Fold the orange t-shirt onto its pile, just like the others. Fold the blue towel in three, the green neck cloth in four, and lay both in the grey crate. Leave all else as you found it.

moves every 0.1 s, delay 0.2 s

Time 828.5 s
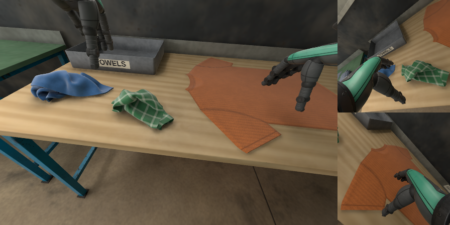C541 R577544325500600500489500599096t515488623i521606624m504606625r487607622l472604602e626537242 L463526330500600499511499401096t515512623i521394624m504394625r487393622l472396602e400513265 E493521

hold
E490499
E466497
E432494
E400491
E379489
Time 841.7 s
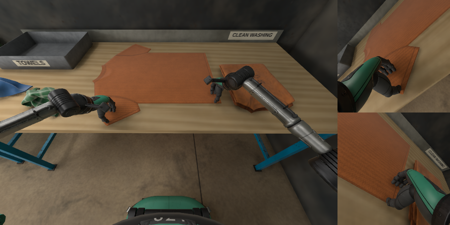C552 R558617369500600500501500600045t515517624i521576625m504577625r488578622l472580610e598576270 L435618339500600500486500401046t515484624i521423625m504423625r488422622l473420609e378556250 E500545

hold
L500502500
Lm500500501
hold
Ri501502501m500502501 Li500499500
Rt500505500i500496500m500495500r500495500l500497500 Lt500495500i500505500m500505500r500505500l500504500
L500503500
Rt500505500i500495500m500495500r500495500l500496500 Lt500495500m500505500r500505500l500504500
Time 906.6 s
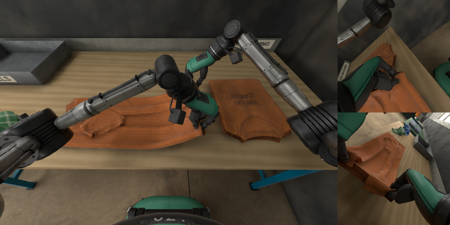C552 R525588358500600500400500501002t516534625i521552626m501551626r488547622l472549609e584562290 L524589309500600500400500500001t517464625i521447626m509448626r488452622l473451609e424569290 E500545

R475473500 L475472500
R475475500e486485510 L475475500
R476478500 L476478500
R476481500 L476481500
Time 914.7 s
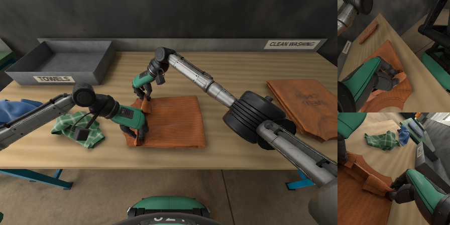C552 R472608359497600500400497500008t516535624i521557626m503559625r486560623l470561611e548562296 L471609309497600500400497500006t516463623i522442626m505441626r487440623l470439611e386566258 E500545

R500500500500500506500t500493500i500507499m501507500r501504499l502506499 L501499500500500505500t500507500i500491500m499493499r501496499l501493499
R500501500500500506500i500501500m500503500 L500500500500500506500i500498500r500497499
R501500500500500506500t500501500r500501500 L500500500500500506500
R501499500500500506500 L501500500500500506500t500499500
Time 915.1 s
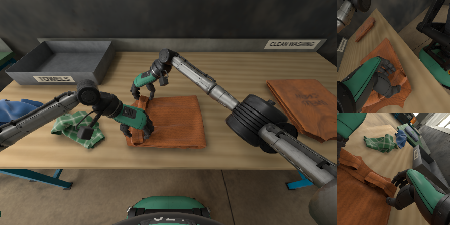C552 R472608359490600500400490500045t515516624i521577625m504576626r488576622l473577610e550564295 L471609309490600500400490500045t515484624i521423625m504424625r487426622l472424610e387567260 E500545

R500500499500500506500 L501500499499500506500
R500500499499500505500 L501500500500500505500
R500501500499500504500 L500500500500500505500
R500500500500500504500 L500500499500500504500
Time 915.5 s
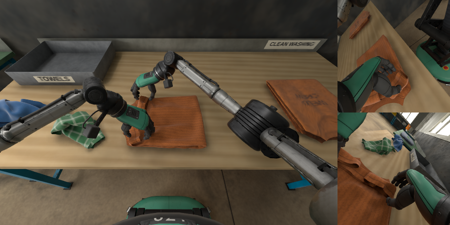C552 R472608359481598501402481500044t515517624i521577625m504576626r488577622l473578610e552567294 L471609309481598500402481501044t515483624i521424625m504423625r487423621l472421609e390567264 E500545

R500499500500500504500 L500499500500500503500
L501500500500500502500
hold
hold
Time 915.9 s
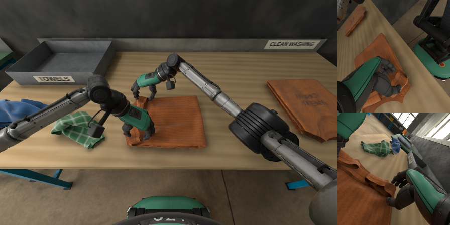C552 R471608359475597500403475501044t515517624i521577625m504576626r488577622l473578610e553569293 L471609309475597500403475500044t515483624i521424625m504423625r487423621l472421609e392568266 E500545

hold
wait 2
R497501498500501501500 L496500501500500501500
R493502496500501502500 L493501502500500502500
R491503496501501503500 L492501502500500503500
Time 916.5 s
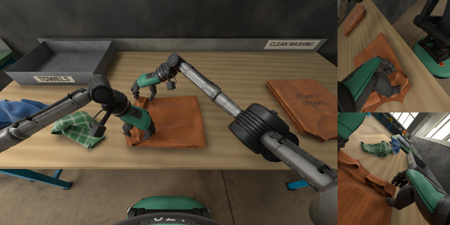C552 R471608359475597500403475501044t515517624i521577625m504576626r488577622l473578610e553569293 L471609309474597500403474501044t515483624i521424625m504423625r487423621l472421609e392568266 E500545

R491502497501501503500 L491501502500500503500
R491501497500502503500 L490501502500500502500
R490501497500502503500 L490500502500500502500
R489501497 L490500501500500502500
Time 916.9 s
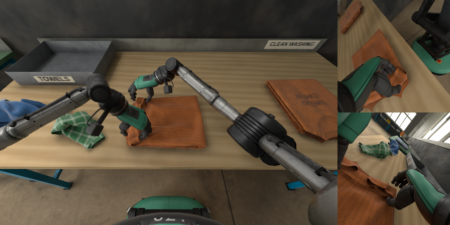C552 R468609357471596501404471502044t515517624i521577625m504576626r488577622l473578610e552571292 L467610310471596500404471501044t515483624i521424625m504423625r487423621l472421609e391567266 E500545

R488500497500501502500 L489500501500500502500
R488499498500502502500 L488500501500500502500
R487499498 L487499501500500502500
R486499498501501501500 L486499501
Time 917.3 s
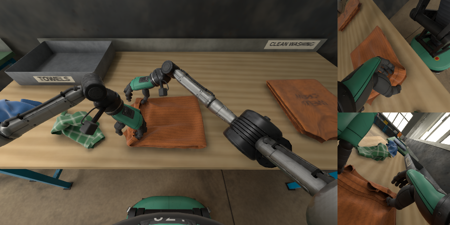C552 R463610356468595501406468505044t515517624i521577625m504576626r488577622l473578610e550572291 L462610311468595500405468501044t515483624i521424625m504423625r487423621l472421609e389565265 E500545

R486500498501502502500e497498502 L486500501500500502500
R486500498500502502500e499496504 L486500501
R487499499500502502500e498494504 L486500501500500502500
R487499498e496495502 L486500501
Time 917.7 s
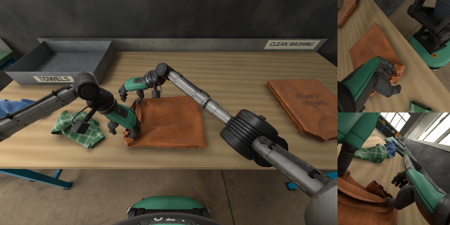C552 R456609356466594503406466507044t515517624i521577625m504576626r488577622l473578610e548572291 L456610311465594500406465501044t515483624i521424625m504423625r487423621l472421609e386563262 E500545

R487499498501501502500e495496501 L486499501500500502500
R487500498501502502500e495498501 L487500501
R488499499e495497501 L488499501500500501500
R489497499500501501500e495496502 L489497501500500501500
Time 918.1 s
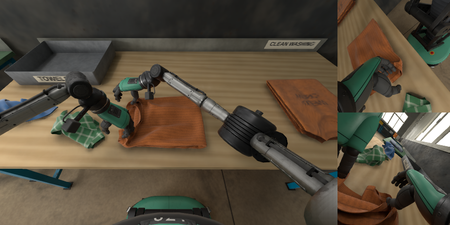C552 R450609355463593504408463509044t515517624i521577625m504576626r488577622l473578610e546569292 L449609312463593500407463501044t515483624i521424625m504423625r487423621l472421609e383560259 E500545

R489494499500502501500e497494503 L490495501
R490491498e499491504 L490491501
R491488498500502500500e500489505 L491488500
R491486499e501487506 L491486500
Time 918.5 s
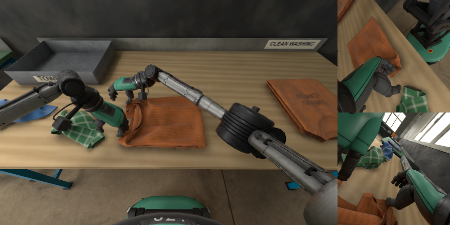C552 R445607354463593505408462511044t515517624i521577625m504576626r488577622l473578610e544567293 L445608312462593500407462501044t515483624i521424625m504423625r487423621l472421609e382558258 E500545

R492486499500501500500e501488507 L492486500
R496491499e502493504 L495491500
hold
R500499500
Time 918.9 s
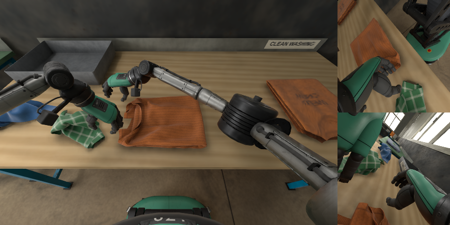C552 R442602354463593505408463513044t515517624i521577625m504576626r488577622l473578610e544562295 L441602312462593500407462501044t515483624i521424625m504423625r487423621l472421609e380555256 E500545

hold
hold
R519492507500500498500e515492505 L507496505
R539485515500499496500e527488508 L514492509500500499500
R548484518499499495500e529488507 L518491510
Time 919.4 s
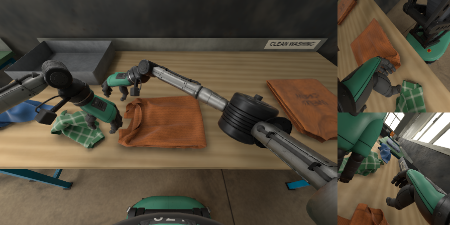C552 R442602354463593505408463513044t515517624i521577625m504576626r488577622l473578610e544562296 L441602312462593500407462501044t515483624i521424625m504423625r487423621l472421609e380554256 E500545

R547486516498499495500e526489505 L518492510500500499500
R546486514499499494500 L517494510
R545487511499498494500 L516496510500500499500
R545490509499498495500 L517497510
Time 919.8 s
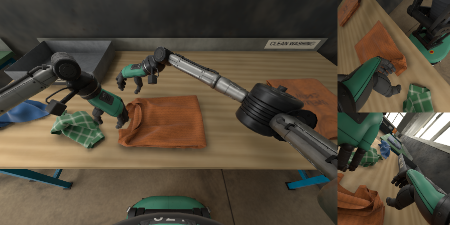C552 R460596360469595504406469512044t515517624i521577625m504576626r488577622l473578610e556557298 L448599316464593500407464501044t515483624i521424625m504423625r487423621l472421609e384558263 E500545

R545493507499498495500 L518497511501500499500
R545496504499498495500 L519499511
R545498502499498496500e526495496 L519501511
R547500500499498497500e527496495 L521504513500500499500
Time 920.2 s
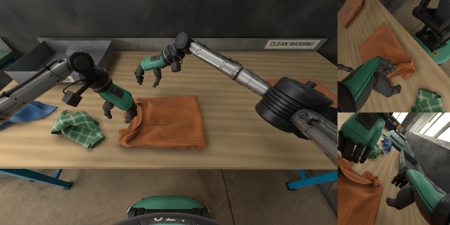C552 R482591364477597503403477509044t515517624i521577625m504576626r488577622l473578610e569553298 L457597322465594500406465500044t515483624i521424625m504423625r487423621l472421609e392562272 E500545

R549500500499497497500e526497493 L523506514
R549500500499497497500e524498492 L524508514
R547500500499497497500e521498492 L523509514
R542500500499497498500e518497493 L519510512
